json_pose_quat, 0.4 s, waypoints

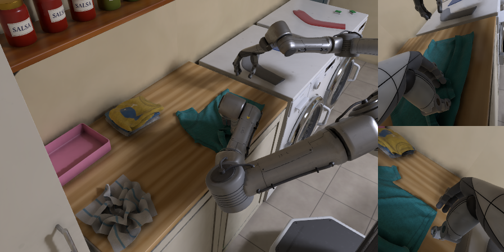R 668 -122 129, -4 21 -98, 98 20 0, 39, tips 14 23 134, 25 78 136, 6 78 135, -12 79 132. L 553 124 49, -5 -10 -99, -68 73 -4, 33, tips 15 -26 134, 24 -75 135, 6 -76 135, -11 -77 132. Base. Camera 55 969 915, 49 -56 -67, -76 -65 0
{"right": {"position": [0.668, -0.122, 0.129], "rotation": [0.081, -0.630, -0.769, -0.068], "gripper": 0.039, "thumb": [0.014, 0.023, 0.134], "index": [0.025, 0.078, 0.136], "middle": [0.006, 0.078, 0.135], "ring": [-0.012, 0.079, 0.132]}, "left": {"position": [0.553, 0.124, 0.049], "rotation": [0.042, 0.367, -0.928, 0.037], "gripper": 0.033, "thumb": [0.015, -0.026, 0.134], "index": [0.024, -0.075, 0.135], "middle": [0.006, -0.076, 0.135], "ring": [-0.011, -0.077, 0.132]}, "base": [0.000, 0.000, 0.000]}

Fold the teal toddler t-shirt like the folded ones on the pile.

{"right": {"position": [0.668, -0.123, 0.129], "ring": [-0.012, 0.078, 0.132]}, "left": {"position": [0.553, 0.124, 0.027], "rotation": [0.042, 0.368, -0.928, 0.037], "thumb": [0.014, -0.026, 0.134], "index": [0.025, -0.076, 0.135], "middle": [0.007, -0.076, 0.135]}}
